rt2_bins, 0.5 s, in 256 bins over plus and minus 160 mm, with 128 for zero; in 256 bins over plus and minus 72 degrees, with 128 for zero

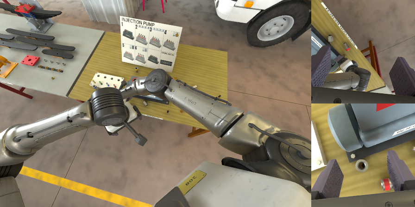R 614 -67 91, 33 -58 -74, -87 -50 0, 71. L 348 5 358, 0 0 -100, 0 100 0, 94. Base. Camera 207 -32 787, 31 -21 -93, -57 -82 0

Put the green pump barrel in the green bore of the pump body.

0 131 126 119 127 128 129 171 128 128 128 128 128 128 0 128 128 128
